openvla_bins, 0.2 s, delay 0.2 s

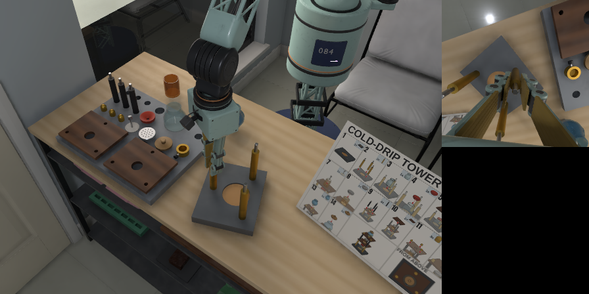R -21 48 1043, -1 67 74, -47 -66 59, 21. Base. Camera 1774, 1 -67 -74

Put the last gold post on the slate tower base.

128 130 130 128 128 128 0 128 128 128
